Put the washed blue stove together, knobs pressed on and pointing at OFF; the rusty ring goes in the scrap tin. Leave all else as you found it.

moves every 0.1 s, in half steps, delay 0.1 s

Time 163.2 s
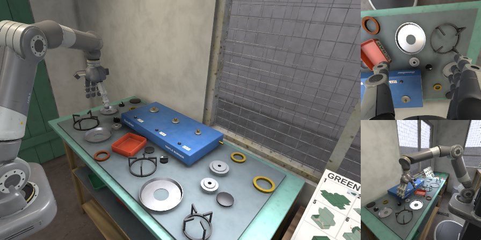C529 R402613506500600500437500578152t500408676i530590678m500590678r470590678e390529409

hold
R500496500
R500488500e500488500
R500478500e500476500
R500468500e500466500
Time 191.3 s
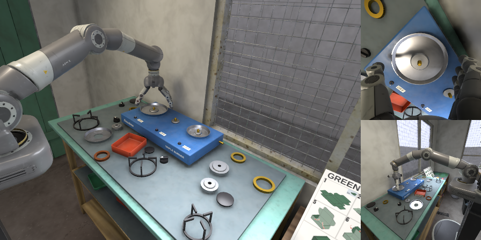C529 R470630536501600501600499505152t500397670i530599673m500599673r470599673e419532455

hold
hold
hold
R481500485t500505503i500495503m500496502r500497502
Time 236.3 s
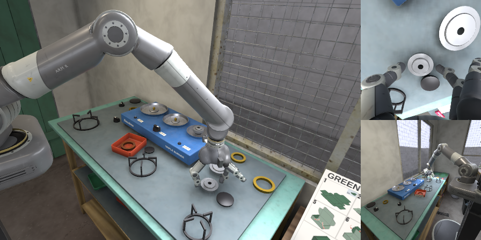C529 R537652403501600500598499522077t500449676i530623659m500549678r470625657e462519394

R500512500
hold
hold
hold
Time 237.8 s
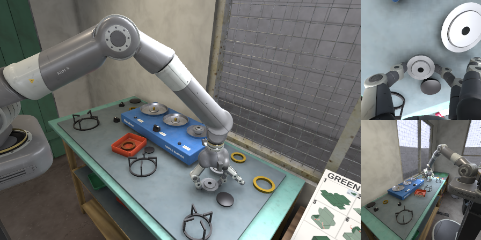C529 R537655403501600500597499522063t500456676i530618663m500541678r470622659e463521394

R500476500i500495503r500492506
R498452506i500496503r500492506
R494426515500502500500i500493504r500492505
R486414534i500493504r500492505
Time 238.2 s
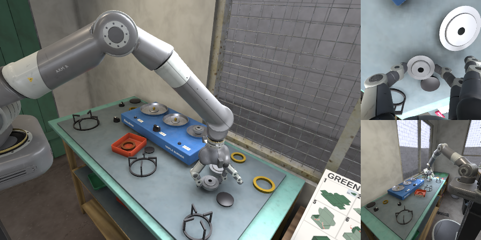C529 R537650404501600500598499522062t500456676i530610668m500541678r470612667e461517394

R478422560500504500500i500496502r500493504
R471440580500506500500i500495502r500493504
R468460592i500495503r500494503
R466474598499504502500i500494503r500495503
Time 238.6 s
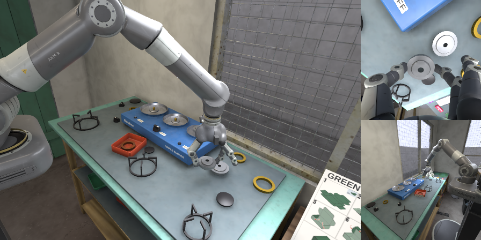C529 R533633416502600500598498519062t500456676i530603672m500541678r470604672e453507399

R465482600502506501500i500495502r500496502
R465486600502506501500
R466486598500506500500i500497501
R465486600500506500500
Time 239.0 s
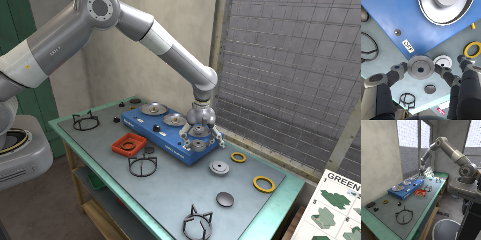C529 R526629438501600500599499515062t500456676i530596676m500541678r470598675e447506409

R465486600500506500500r500498500
R465486600500506500500
R465484600502506501500
R465486600502506501500
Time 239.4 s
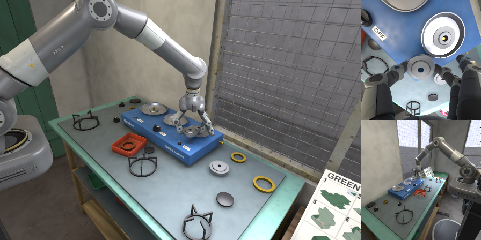C529 R518626460501600500599499510062t500456676i530595676m500541678r470595676e441507420

R465486600500506500500
R465486600500504500500
R465488600501504498500
R466496598501506498500
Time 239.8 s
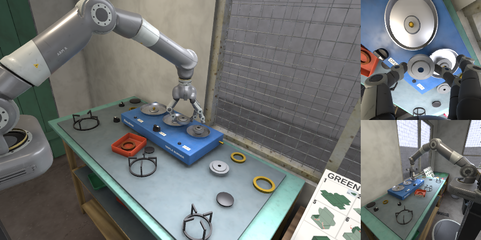C529 R510623483501600500600499506062t500456676i530595676m500541678r470595676e437512430

R467510594502506501500
R473522574502504501500
R486528541
R495522514
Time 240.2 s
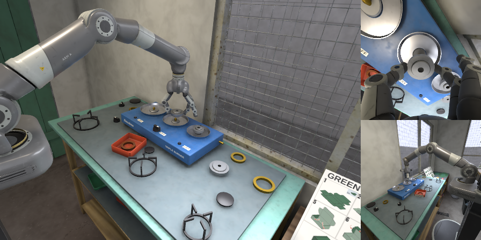C529 R503625503501600500600499502062t500456676i530595676m500541678r470595676e435521440

hold
R500500500
hold
hold
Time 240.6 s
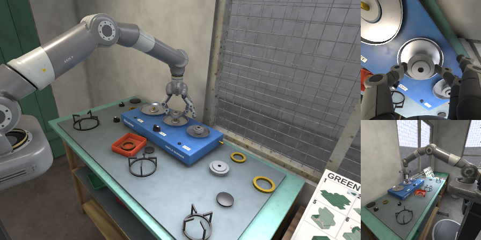C529 R502628505501600500600499502062t500456676i530595676m500541678r470595676e435523441

R501498498
hold
hold
hold
R498512499
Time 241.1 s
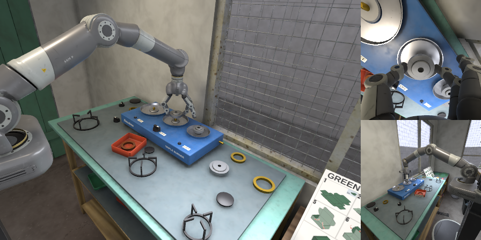C529 R503628505501600501600499502062t500456676i530595676m500541678r470595676e435523441

R498524496
R499526497
R500518500
R498514499
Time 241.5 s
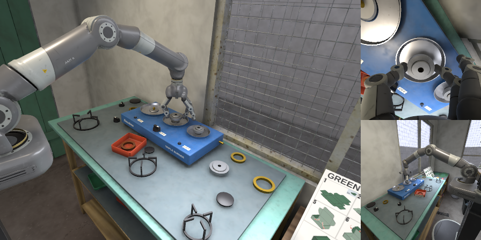C529 R502632504501600500600499502062t500456676i530595676m500541678r470595676e435525442

R498512499
hold
hold
hold
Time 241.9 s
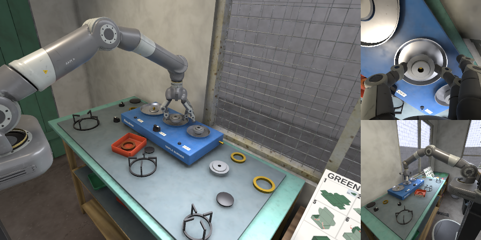C529 R502635504501600501600499502062t500456676i530595676m500541678r470595676e436526442

R501502498t500507499m500489498
Rt500499500m500499500
Rt500498500m500501500
Rt500497500m500503500
Rt500497500m500504500
R500500500t500494500i500508496m500507500r500508496
R500492500t500495500i500519490r500518490
R500482500i500520488r500520488
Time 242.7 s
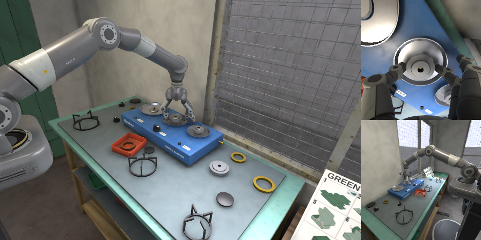C529 R502635504501600500600499502071t500452676i530596675m500546678r470597675e436526442

R500470500i500516489m500501500r500518488
R499464502i500510492r500513491
R499468502i500509493r500508494
R500478500i500506495r500505496
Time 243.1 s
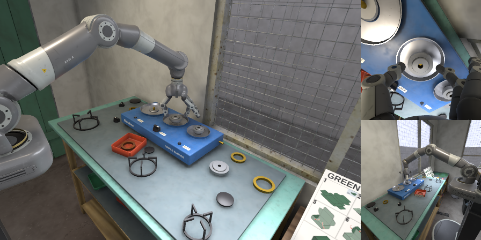C529 R502629504501600501600499502078t500449676i530618663m500549678r470620661e435523441

R501488498i500504497
hold
Ri500502498
hold
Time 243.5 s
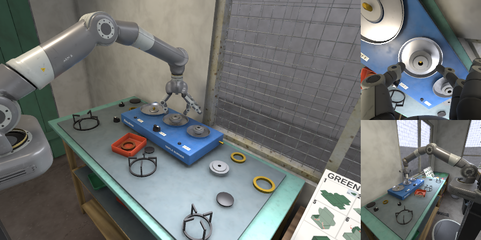C529 R502626504501600501600499502078t500448676i530623658m500549678r470625657e434522441

R501498498t500496500m500504500
R509488487t500492500m500508500
R520478470t500493500
R536482445500502500500
